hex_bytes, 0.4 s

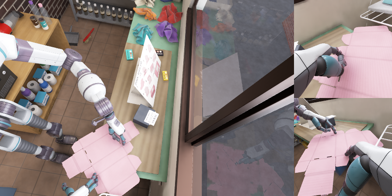R -266 1097 -7, -24 78 57, 96 10 27, 119, tips 22 -24 146, 30 140 147, 6 137 149. L -97 1098 250, -22 95 -21, -91 -12 40, 0, tips 44 -96 117, 39 -137 149, 7 -50 80. Base. Camera 1949, 10 90 43, 99 -11 0

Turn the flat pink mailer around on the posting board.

85BA937EE8008008000008008008008008008007FE80B7F25F888777D800800800FFF8008008008008008008008008008007FE7FE
